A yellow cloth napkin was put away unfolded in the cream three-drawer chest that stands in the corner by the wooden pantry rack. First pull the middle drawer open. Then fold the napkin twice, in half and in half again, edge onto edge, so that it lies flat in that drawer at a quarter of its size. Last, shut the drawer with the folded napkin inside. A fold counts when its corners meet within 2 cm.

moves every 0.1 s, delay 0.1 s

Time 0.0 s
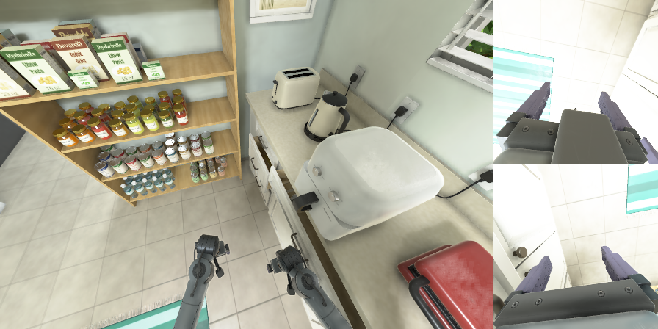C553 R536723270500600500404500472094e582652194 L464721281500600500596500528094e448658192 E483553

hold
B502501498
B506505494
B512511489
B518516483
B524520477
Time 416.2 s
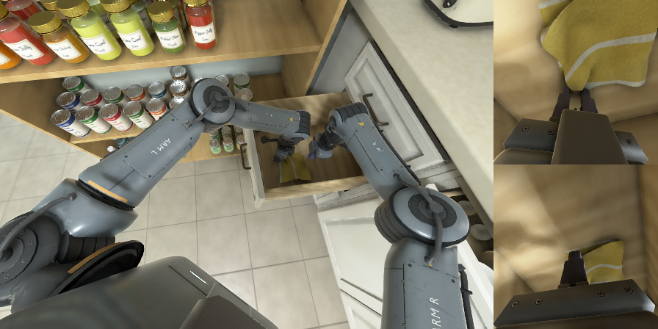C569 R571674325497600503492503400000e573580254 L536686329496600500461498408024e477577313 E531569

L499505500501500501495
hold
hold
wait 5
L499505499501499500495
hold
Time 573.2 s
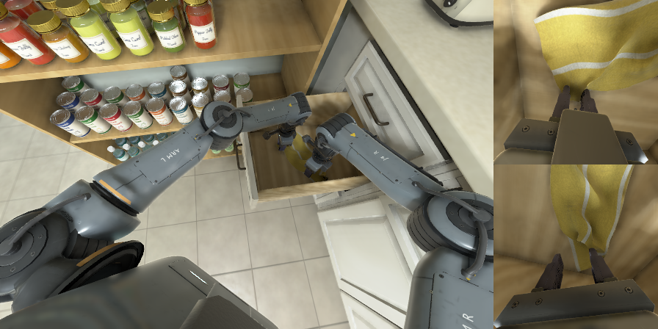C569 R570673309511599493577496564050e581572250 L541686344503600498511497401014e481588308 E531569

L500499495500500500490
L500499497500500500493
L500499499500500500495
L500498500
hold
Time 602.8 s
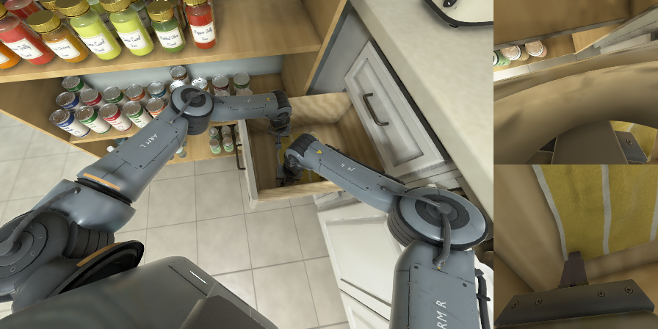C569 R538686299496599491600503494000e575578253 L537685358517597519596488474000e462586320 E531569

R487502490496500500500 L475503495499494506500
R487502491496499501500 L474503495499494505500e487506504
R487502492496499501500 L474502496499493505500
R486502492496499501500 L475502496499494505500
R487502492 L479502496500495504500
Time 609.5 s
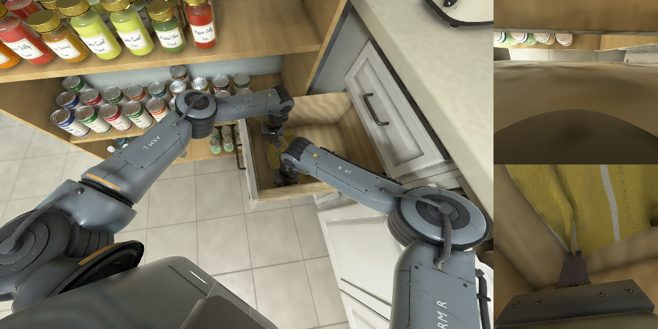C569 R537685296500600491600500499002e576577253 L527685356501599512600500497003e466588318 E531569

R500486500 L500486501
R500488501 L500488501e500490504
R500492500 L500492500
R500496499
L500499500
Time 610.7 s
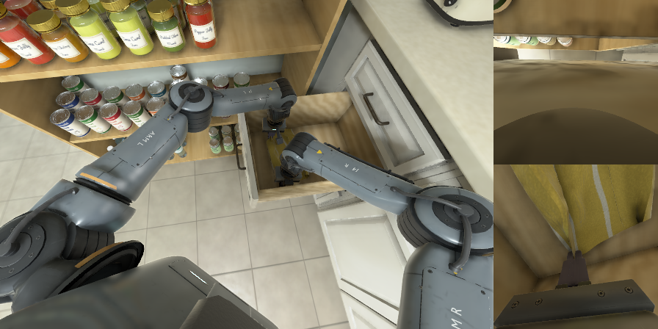C569 R537679295500600491600500499002e578573252 L527679356501599512600500497002e465584319 E531569

R504486501 L504486500501501497500
R505481500499500500500e504484499 L505481501501502497500
R506475500498500500500 L507475501502502496500
R508472500498500500500 L508472501502502495500
R509471501498500499500 L509472501502501495500
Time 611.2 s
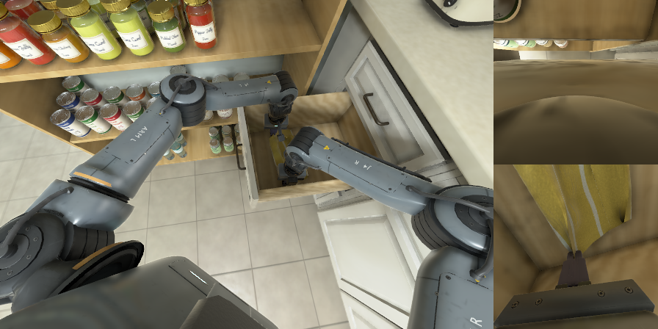C569 R539669296500600490600500499002e580565251 L530669356507599515600494495002e459579323 E531569

R510471500e501477497 L511472501503501495500
R512472501499500498500e500472496 L513472502502502494500
R515474501499500497500e498472496 L515473502502502494500
R516474502499500496500e499476495 L517474502502502494500
R517474502500500496500e496472495 L517474502502501493500
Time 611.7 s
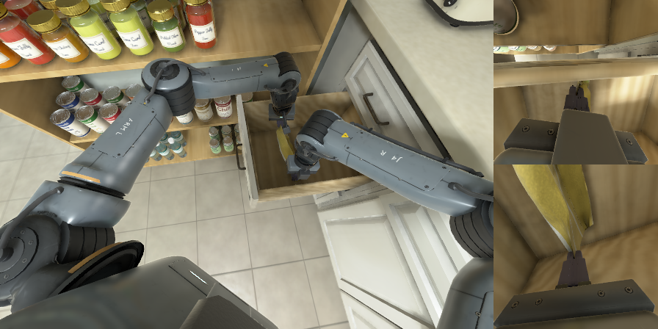C569 R546653296504599488600496499002e580551248 L537653357518597519598484491002e456572324 E531569

R518474502500500496500e496473494 L516474502502501493500
R517474502500500496500e497478494 L517474502502502493500
R518475501500500495500e495479495 L519475502502502493500
R520476502500499494500e491475495 L520475503503502493500
R521477502500499493500e490477495 L521477503503502492500
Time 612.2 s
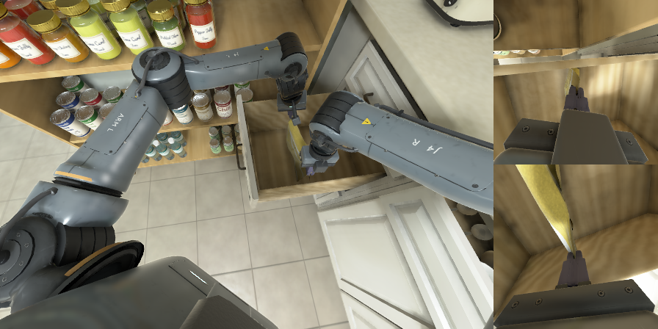C569 R556639297512599489599487499002e577537245 L547638358531592522595471487003e455567324 E531569

R523478503500500492500e492482495 L523479503503502490500e498504501
R525480504501500491500 L524480504503502489495e499507502
R525481504501499491500 L525481504504502489500
R523483503501499492500 L524483504504502490500
R520486503501500493500 L520487502503501492500
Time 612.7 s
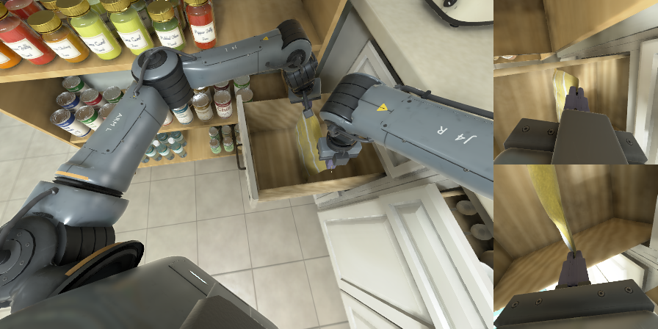C569 R570626299529595490596471501002e574529243 L562626360550582526586453481002e455569324 E531569

R514491502500500495500 L514490501502501494500
R508494501500499496500e493492498 L508494501501501496500
R504497500e494493499 L503497502
L501499501500500499500
R500500500
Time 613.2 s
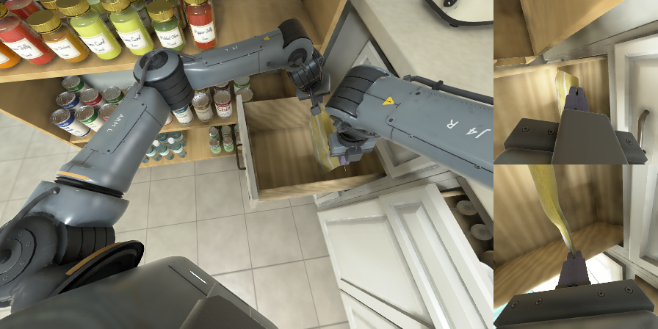C569 R575623300534594491594466501002e571526242 L566623361556578527583448479002e456569324 E531569

hold
hold
hold
hold
hold
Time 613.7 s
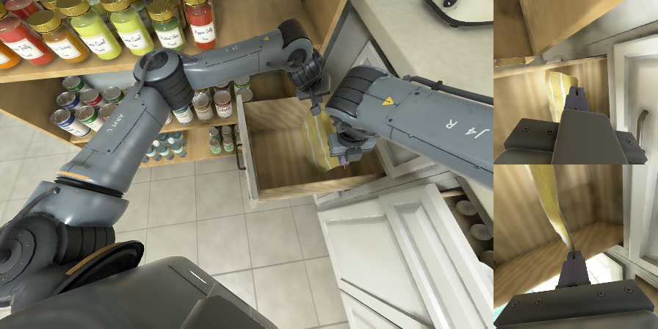C569 R575623300534594491594466501002e571526242 L566623361556578527583448479002e455570324 E531569

hold
hold
hold
hold
hold
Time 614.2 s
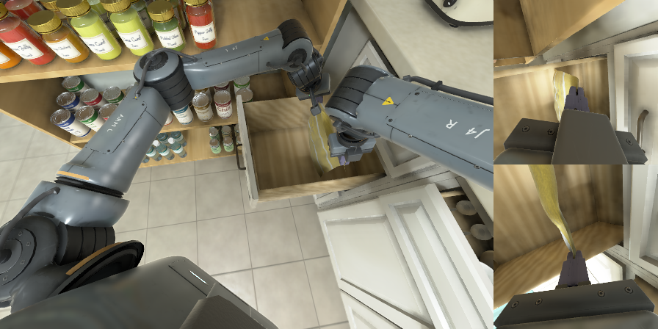C569 R575623300534594491594466501002e571526242 L566623361556578527583448479002e455570324 E531569

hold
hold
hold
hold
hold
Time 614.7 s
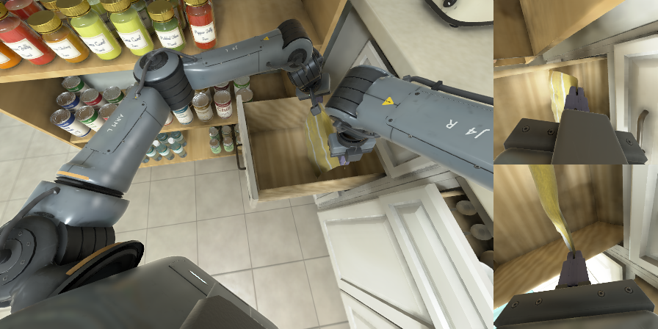C569 R575623300534594491594466501002e571526242 L566623361556578527583448479002e455570324 E531569

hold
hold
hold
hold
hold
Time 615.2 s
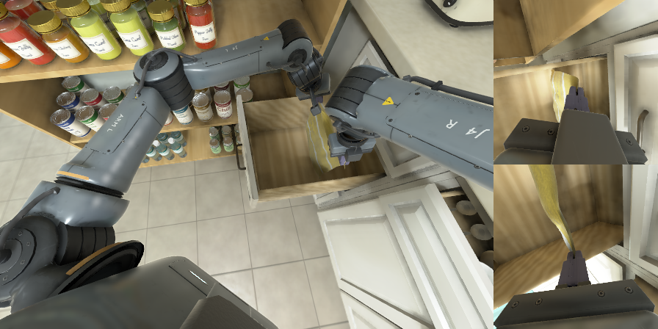C569 R575623300534594491594466501002e571526242 L566623361556578527583448479002e455570324 E531569

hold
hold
R502501500 L502501500500500499500
R505501501500500499500 L504501500501500498500
R508502501500500497500 L508502501501501497500
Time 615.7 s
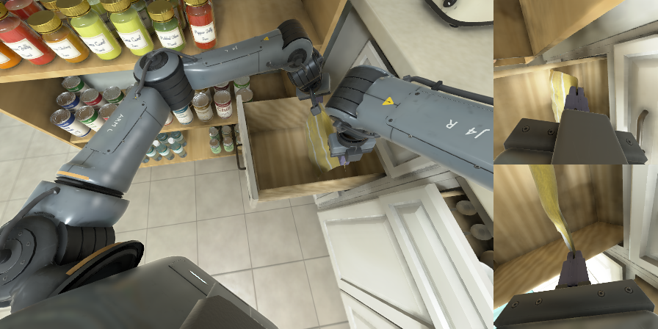C569 R575624300534593491594466501002e572526242 L567624361556578527583448479002e455570324 E531569

R510503501501500496500 L511503501501501496500
R512505501501500496500 L512505501501500495500
R512506501500500496500 L512506501501500495500
R507509501 L507509500
R501512500 L501512500499500500500
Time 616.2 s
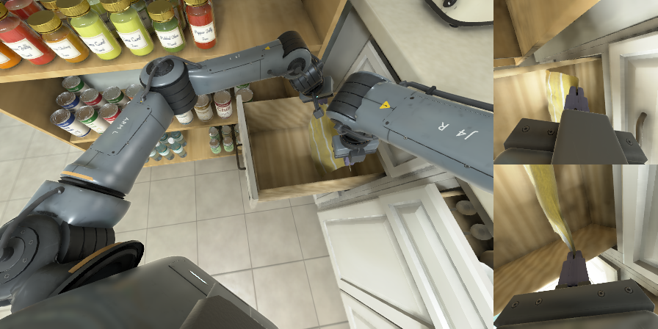C569 R581626300540591491591460501002e571529244 L572626361562573528578442477002e457574324 E531569

R495515499500500502500 L495515499499500503500
R490516499500500504500 L490517498499500505500
R486517498499500505500 L487518497498499507500
R484518498499500505500 L484518498498499507500e502499500
R483519497499501506500 L483518498498499507500e499497501
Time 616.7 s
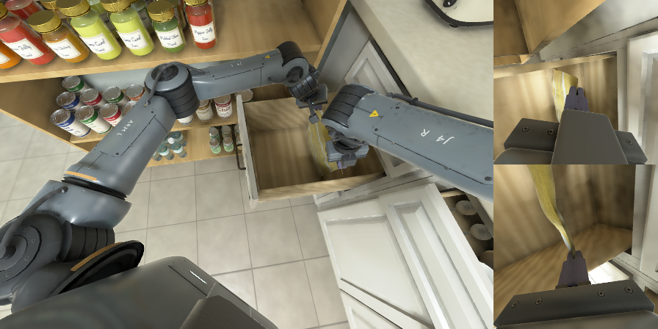C569 R576635300535593491594465501002e573534246 L568635361555579526583448480002e457576324 E531569

R482518497499501506500 L481518498498499508500e500501500
R481518497499500506500 L480518497497498508500e500502500
R480517498500500507500 L481517497497498508500
R480519497499501507500 L480519497498499508500
R481517497499501506500 L481517497498499508500
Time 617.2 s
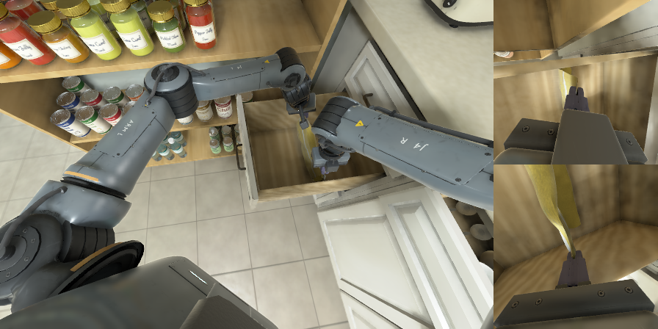C569 R566645298523597489597477500002e575540248 L557645359543587524590460484002e456576324 E531569

R480519497499500506500 L480519498497498508500
R481518497499500506500 L481518497497498507500
R481518497499501505500 L481518497498498507500
R480518498499501505500 L480518498499498507500
R480517498500500505500 L480518498499498507500
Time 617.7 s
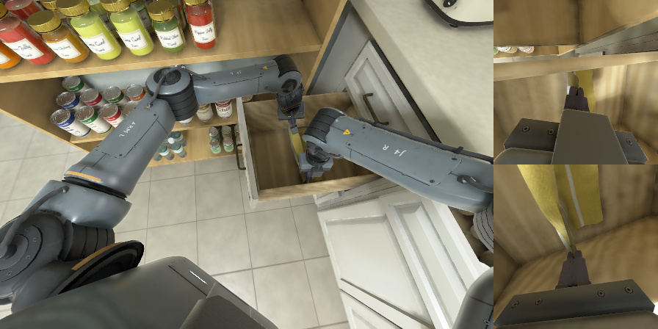C569 R555655297513598487599487500002e575548251 L546655358529593521595473488002e456579324 E531569

R481517497500500505500 L481517497498498507500
R484515497500500504500 L484515497498498506500
R487512498500500503500 L487512498499499505500
R490509499500500502500 L490508499499499504500
R494506500500500502500 L493506499
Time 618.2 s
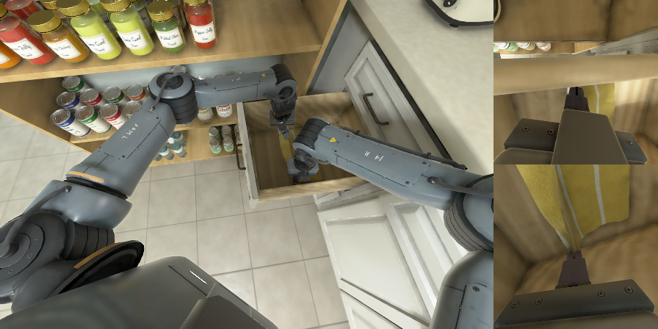C569 R546663295506599486600494500002e575554252 L537663356518596519598483492002e456581323 E531569

R497502500
hold
hold
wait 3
R498502500 L498502500500500501500
R495504499499501501500 L495504500
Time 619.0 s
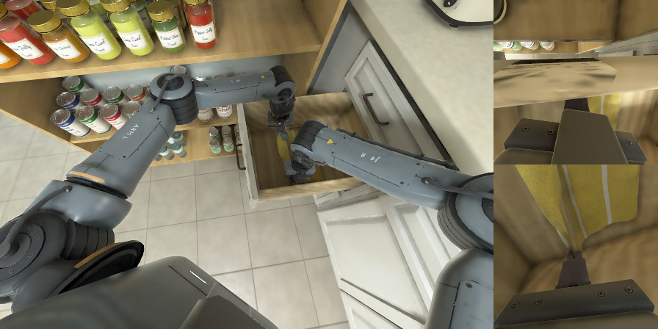C569 R545665295505599486600495500002e575555252 L536665356517597519598484492002e456582323 E531569

R489508498499501502500 L490508499500500502500
R485510498500501502500 L486510498500500504500
R483512497500501502500e494507504 L485512497499501504500
R483513497500501503500 L485512497499501504500e496501501
R482513497500502503500 L484512498499500504500e496501501
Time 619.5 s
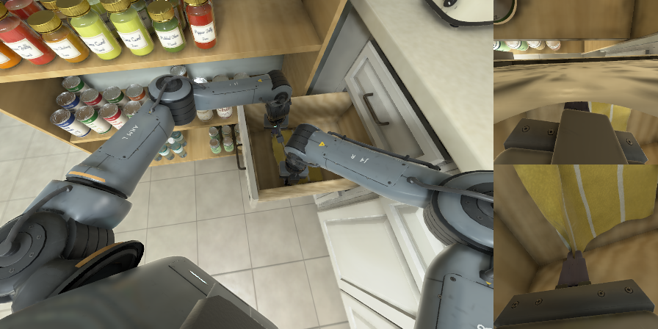C569 R538670294501599485600498498002e572559254 L530670355512598518599489492002e453583324 E531569

R483512498500502502500 L485512499499500504500e496504500
R484512498500502502500 L485513498499501504500e497505500
R485511498501503501500 L486512498498501504500e500502500
R487511498501503500500 L488511498497501504500e501503499
R489510498501503499500 L491509498497502504500
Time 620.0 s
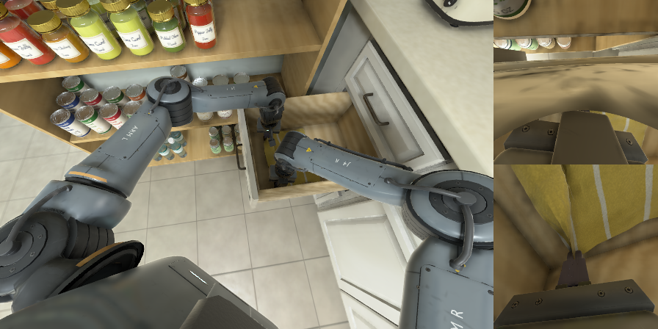C569 R528677293498599486600501493002e569565256 L521677354504599515599497490002e452585324 E531569

R492507499501502499500 L493507499498502503500
R495504499501501499500 L495505500499501502500
R498502500 L497502500499500501500
hold
hold
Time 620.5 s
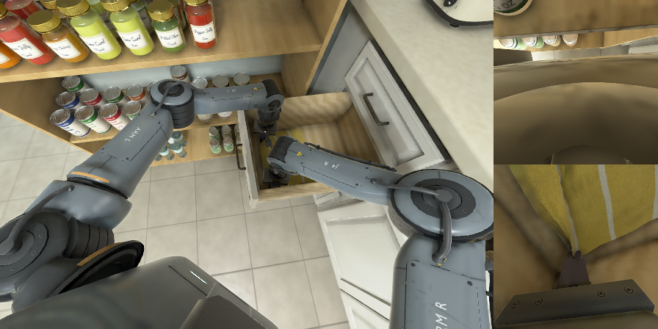C569 R526679292499599487600500491002e568566257 L519679354501599512599500489002e453586323 E531569

hold
L500500500
L500501500
R501503500 L501503500
R503507500 L502506500
R505510500500499500500 L503510500500499500500
R506510501 L505511500
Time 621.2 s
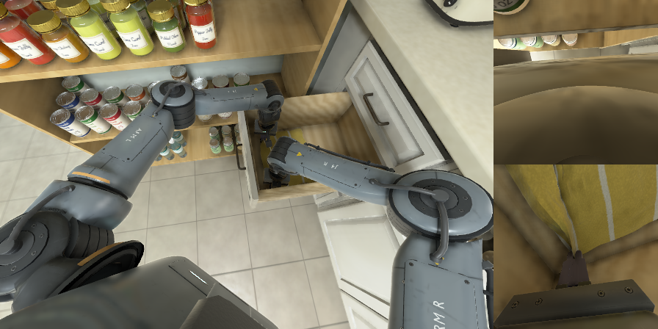C569 R527681293499599487600500491002e568568257 L519681354501599512599500489002e454588323 E531569

R508509501 L508510501500499500500
R510508501 L510507502
R508506501 L509505501
R504504501500499500512 L505505501500500500512
R501502500
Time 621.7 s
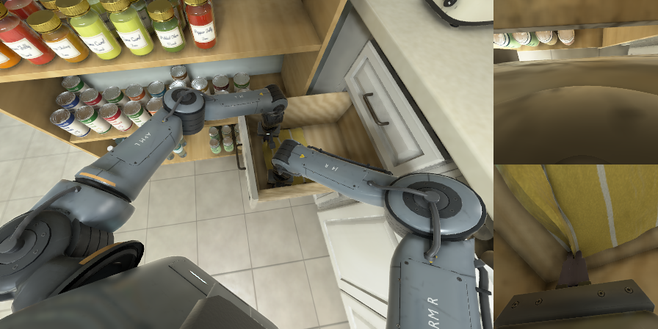C569 R531685293499599487600500492002e569570257 L524685354501599512600500490002e460590320 E531569

hold
hold
R500502499
hold
R499502499500500500512 L499501499501500500512
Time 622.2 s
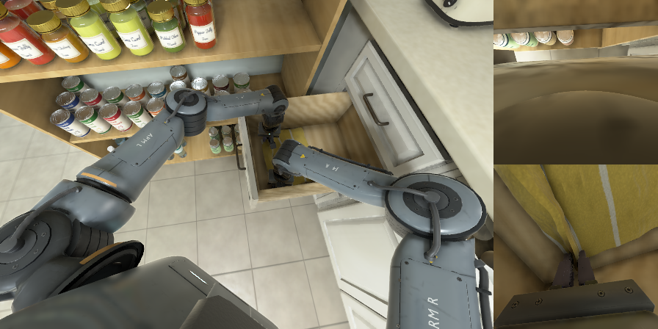C569 R531685293499599488600500492014e569570257 L524686355501599512600500490014e460590320 E531569

R498502499 L497501499
R495502498499500500512 L495502499500500500512
R493502498 L494502498
R493502498500500500512 L493502498500500500512
R494502498 L493502498
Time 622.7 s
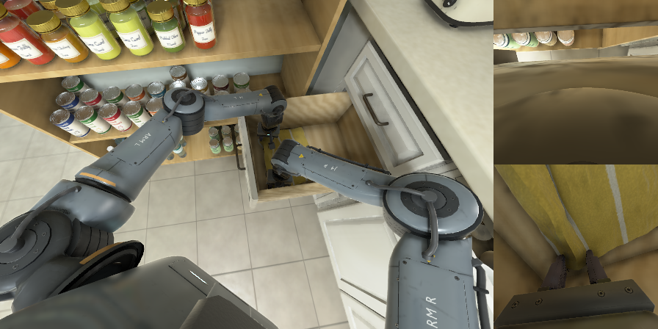C569 R529685293499599487600500492045e568570257 L522685354502599512600500490045e457590321 E531569

R494502498500500500510 L494502498500500500510
R493502498 L494502498
R493502497499500500510 L493502498499500500510
R493502497 L493502498
R494502498 L493502499
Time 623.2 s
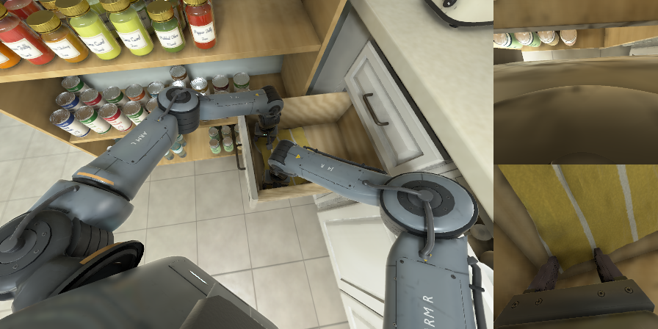C569 R527685293499599488600500492069e567571257 L520685354502599512600500490070e454590322 E531569

R494502498 L494502498
R493501497 L494501498
R495495497 L496495498
R497487498 L498487499
R500479500 L500479501
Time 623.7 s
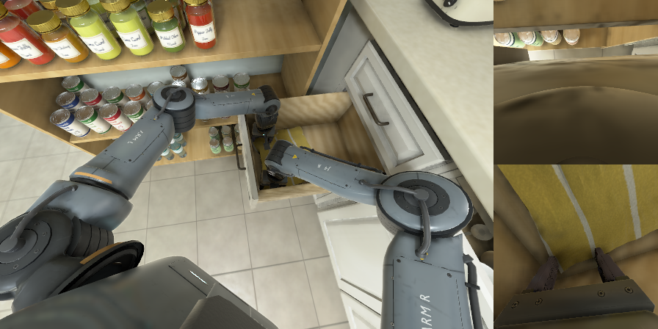C569 R524683292499599487600500492070e566569258 L517683353501599512600500490070e452589323 E531569

R501475502 L501475501e495486504
R500478501 L501477500e499485504
R500483500 L499483500
R500491499 L499491500
L500497500
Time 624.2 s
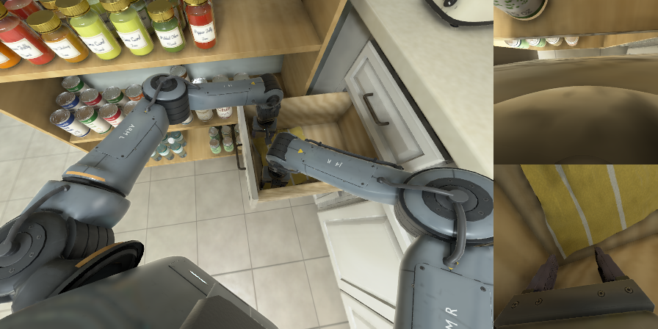C569 R525672292499599487600500492070e568562257 L517673354502599512600499490070e450583325 E531569

hold
hold
R506501501500499500490 L504501501501500500486
R513502504 L508502502501499500500
R522503507501498500500 L513504502501498500500
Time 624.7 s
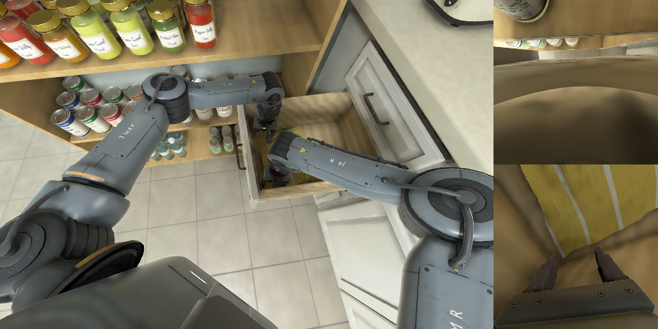C569 R528673294499599487600500494066e569562256 L520673354501599513600500492060e452583324 E531569

R529505508501497500500 L516504503501498500500
R532505508501496500500 L517504504501498500500
R531505509501496500500 L517504505501497500500
R529505510501497500500 L516505505501497500500
R527506509501497500500 L516506504502498500500
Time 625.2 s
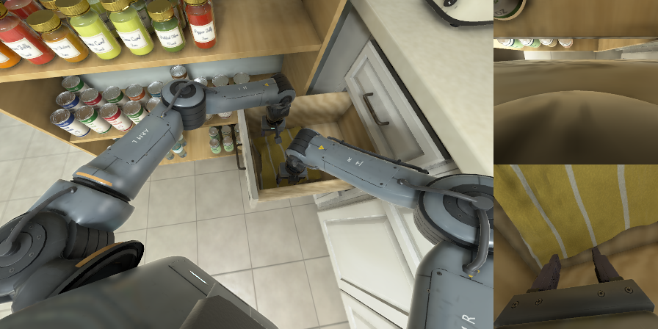C569 R544676298500599489600500500060e575563254 L528675356501599514600500496056e463585320 E531569

R520508506501497500500e509510496 L511509503
R513511503e506512498 L506512501
R505514501 L502514500
R501515501 L500515501
R500515501 L500515501
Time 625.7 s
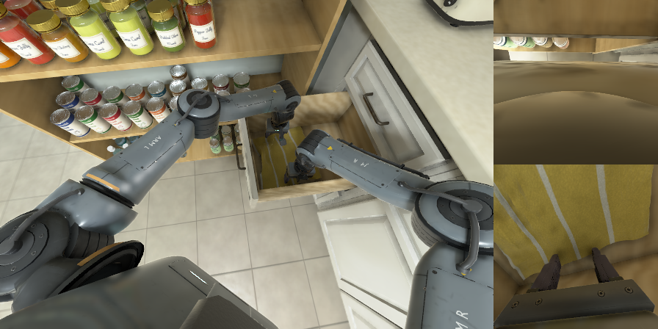C569 R550682300500599490600500502060e576568253 L531682357501599515600500497056e470588316 E531569

R500513500e500514499 L500513500
R500508500e502512497 L500508500
R500503500e502507498 L500503500500499500508
R499502498 L500502499
R498502497 L500502498500500500516
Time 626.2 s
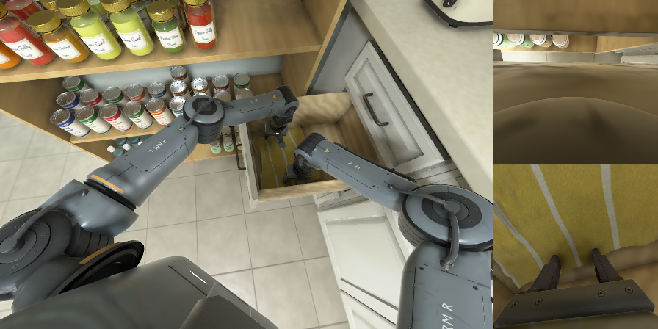C569 R550686300500599490600500502060e577573253 L531686357500599515600500498056e471591314 E531569

R497502496
R497502495 L499502497500500500524
R497502495 L499502496
R496502495 L498502496500500500509
R496502495
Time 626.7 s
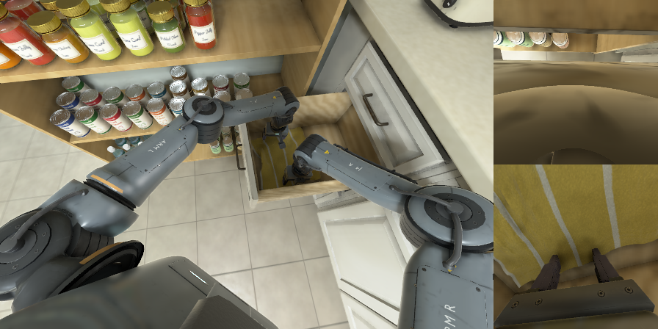C569 R549686298500600490600500502060e577573252 L531686356500599516600500497087e470591315 E531569

R496502495 L499502497
R497502495 L499502496
R497502495
R497502495 L498502497
R498501497 L499501497
